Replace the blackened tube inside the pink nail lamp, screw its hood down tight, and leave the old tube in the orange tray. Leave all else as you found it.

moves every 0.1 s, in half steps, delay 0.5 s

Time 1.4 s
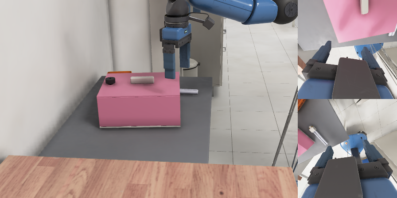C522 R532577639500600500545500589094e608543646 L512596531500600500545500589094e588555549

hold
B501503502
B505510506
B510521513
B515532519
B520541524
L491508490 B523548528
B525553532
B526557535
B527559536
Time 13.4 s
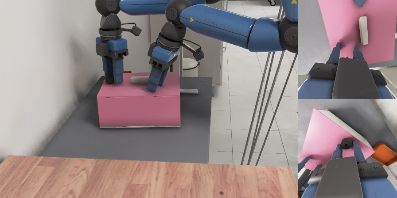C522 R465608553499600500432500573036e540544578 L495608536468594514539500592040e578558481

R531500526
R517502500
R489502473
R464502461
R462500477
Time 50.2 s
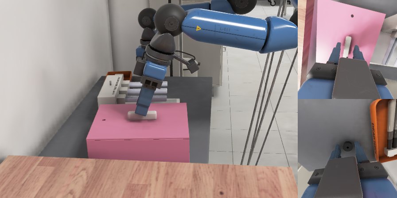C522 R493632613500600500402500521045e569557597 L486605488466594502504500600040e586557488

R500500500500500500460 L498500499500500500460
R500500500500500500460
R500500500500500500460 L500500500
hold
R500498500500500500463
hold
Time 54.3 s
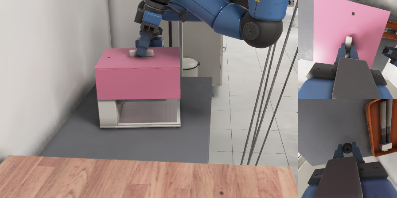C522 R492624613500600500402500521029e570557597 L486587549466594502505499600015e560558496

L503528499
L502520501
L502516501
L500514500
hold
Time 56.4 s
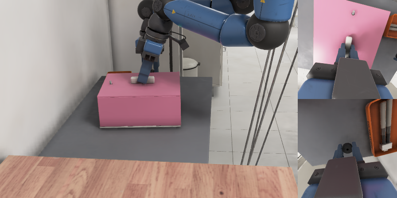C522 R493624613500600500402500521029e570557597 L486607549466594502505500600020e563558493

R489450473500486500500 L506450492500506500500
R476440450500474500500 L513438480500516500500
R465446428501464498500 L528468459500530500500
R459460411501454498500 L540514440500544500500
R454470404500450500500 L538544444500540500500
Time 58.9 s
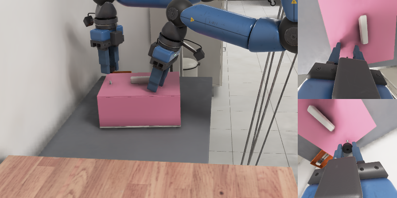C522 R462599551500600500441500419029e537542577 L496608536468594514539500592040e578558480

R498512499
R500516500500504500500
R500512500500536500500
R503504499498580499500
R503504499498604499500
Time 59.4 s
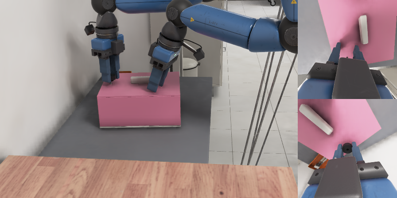C522 R462606550500600500441500419029e537542577 L496608536468594514539500592040e578558480

R503504499498608499500
R503504499498608499500
R503504499498610499500
R503504499498610499500
R503504499500608500500
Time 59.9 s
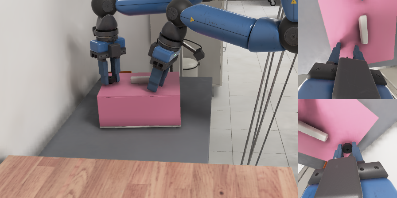C522 R462608551499600500415500448029e537542577 L496608536468594514539500592040e578558480

R503504499500574500500
R503504499500530500500
hold
hold
R498500499
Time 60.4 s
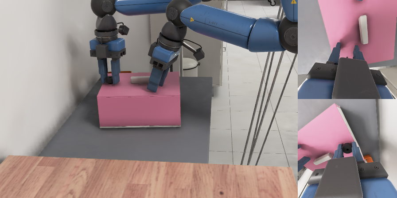C522 R462608551500600500411500545029e537542576 L496608536468594514539500592040e578558480

hold
hold
hold
hold
hold
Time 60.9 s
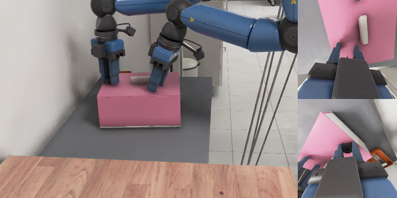C522 R462608551500600500424500564029e537542576 L496608536468594514539500592040e578558480

hold
hold
R498500499500500500510
R498500499500500500506
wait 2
R499502502
R504502498
R509502497
R515502506
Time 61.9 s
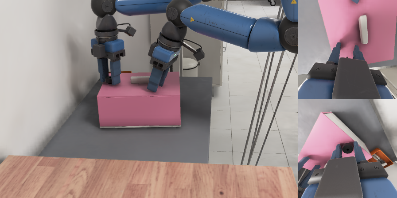C522 R462608550500600500424500564039e537542576 L496608536468594514539500592040e578558480

R522502517
R514500519
R495500514
R472502491
R460502466
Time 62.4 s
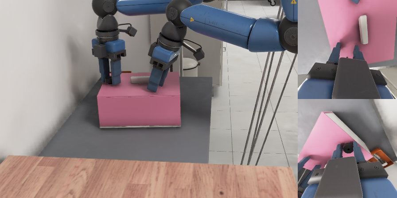C522 R463608550499600501424499565036e538542576 L496608536468594513539500592040e578558480

R476500464
R501500477
R526502508
R537500535 L503516499
R527500535
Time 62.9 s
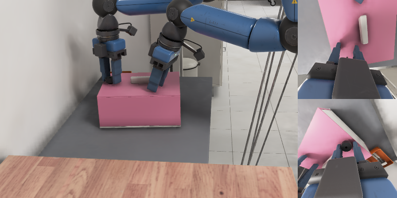C522 R462608551500600500423500564035e538543577 L496608536468594514539500592040e578558481

R500500522
R474502492
R460502466
R476502464
R503500478
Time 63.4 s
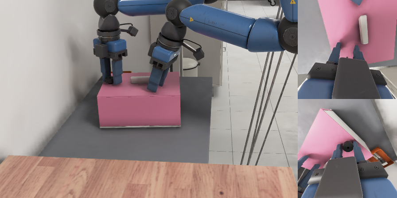C522 R464608552499600501423499564035e539543577 L496608536469594513539500592040e578558480

R526500508
R537500535
R527500535
R500500522
R474500492
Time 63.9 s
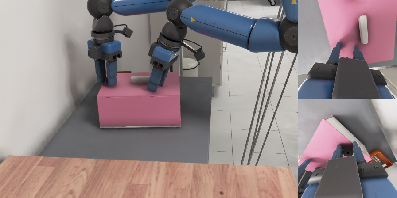C522 R460608548500600501424500564035e534539575 L496608536468594514539500592040e578558480

R462502467
R476502464
R503500478
R526500508
R537500535
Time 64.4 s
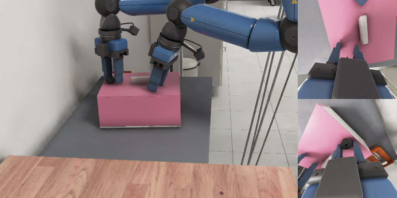C522 R464608553500600500424499564035e540544578 L496608536468594514539500592040e578558481

R527500535498500499500
R500500522
R474500492
R460502466
R476502464
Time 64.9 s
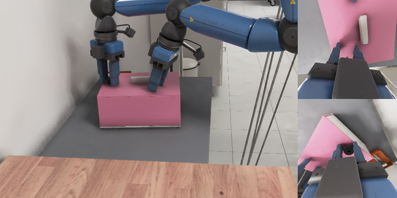C522 R462608549499600501423499564036e537541576 L496608536469594513539500592040e578558480

R503500478
R526500508
R537500535
R527500535
R500500522
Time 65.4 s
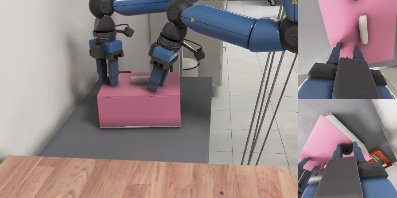C522 R460608549500600500423500564035e535540576 L496608536468594514539500592040e578558480

R474500492
R460502466
R474502463
R501500477
R526500508
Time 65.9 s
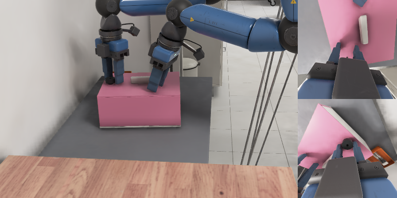C522 R465608553499600500423500564035e540544578 L496608536468594513539500592040e578558480

R539500536
R527500535
R500500522
R474502492
R460502466
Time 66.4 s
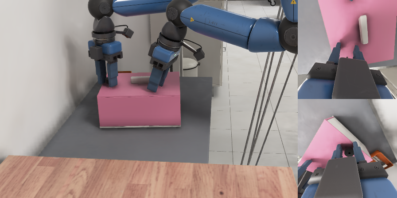C522 R461608548499600500423499564036e535540575 L496608536468594514539500592040e578558480

R476502464
R503500478
R526500508
R537500535
R529500539
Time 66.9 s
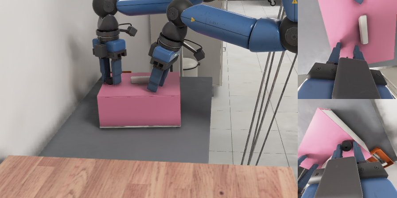C522 R462608551500600500423500564035e538543578 L496608536468594514539500592040e578558481

R506502526
R483502503
R474502485501500498465
R485502483
R496500488
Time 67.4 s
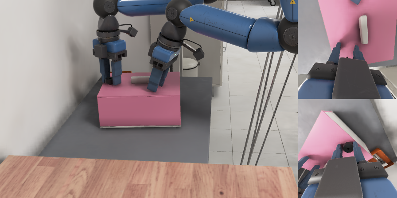C522 R464608552499600500423499564035e539543577 L496608536469594514539500592040e578558480

R499500494
hold
hold
hold
hold
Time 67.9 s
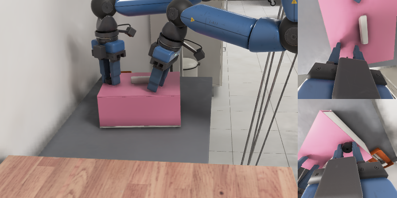C522 R463609551501600500423501564030e537542577 L496608536468594514539500592040e578558480

R496500495499542502500
R496500495499584502500
R496500495499602502500
R496500495499604502500
R496500495499604502500
R497500498499600502500
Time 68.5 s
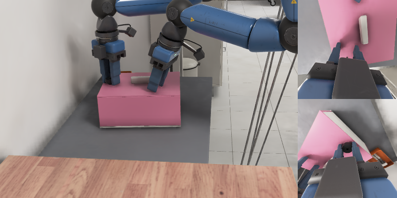C522 R463609551501600501426500567029e537542577 L496608536468594514539500592040e578558480

R497500498500578500500
R498500499500480500500 L498500499500500500500
hold
R500500500500480500500
hold
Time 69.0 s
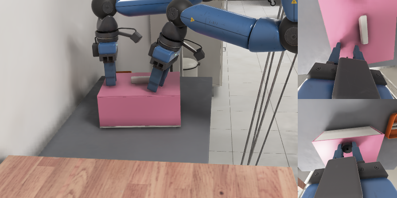C522 R463609551500600500507500600029e537542577 L496608536468594514539500592040e578558480

hold
R500500500500496500521
hold
hold
hold
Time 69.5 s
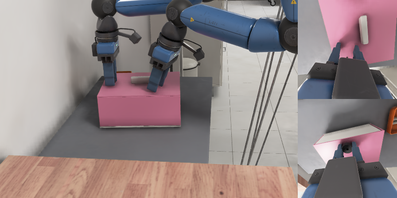C522 R463609551500600500509500600029e537542577 L496608536468594514540500592040e578558480

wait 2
R500498500 L500498500
R500486500 L500484500
R502470504 L501470498
R509456516500502500500 L506458485
R518454534500506500510 L514454466500500500519
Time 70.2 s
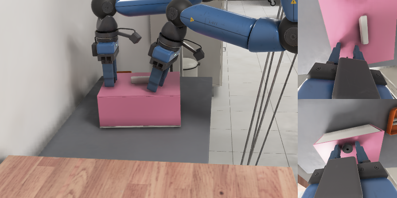C522 R462609551500600500507500600050e537542577 L495608536468594514539500592040e578558480

R529468556500512500500 L525466442
R538484572500514500500 L532484425
R537492571500514500500 L529492425
R532496560500512500500 L523496438
R521498543501508498500 L516498455
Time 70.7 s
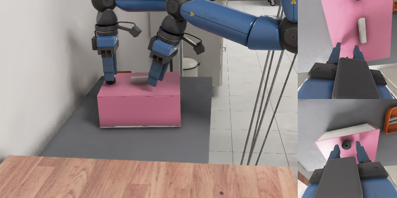C522 R463603552500600500508500600050e539543578 L496602535468594514539500592040e579558480

R512500528501506498500 L510500471
R505500513 L505500486
hold
hold
hold
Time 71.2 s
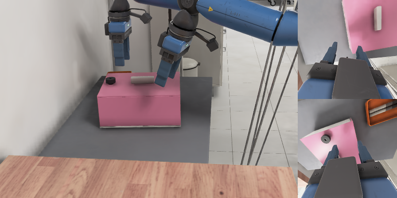C522 R472597569500600499519501598060e549550586 L503597517468594514540500592059e593554476

hold
hold
hold
hold
hold
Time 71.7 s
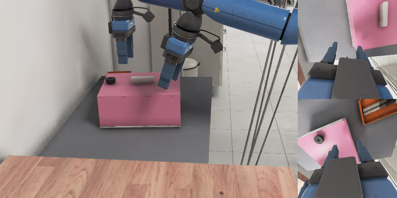C522 R474597573500600500522500598060e551551587 L504596513468594514539500592059e597553477

hold
hold
hold
hold
hold
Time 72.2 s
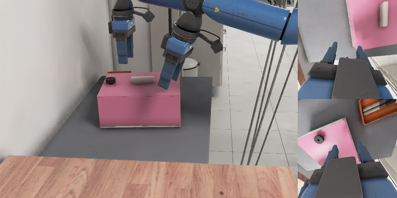C522 R474597573500600500522500598060e551551587 L504596513468594514539500592059e597553477

done
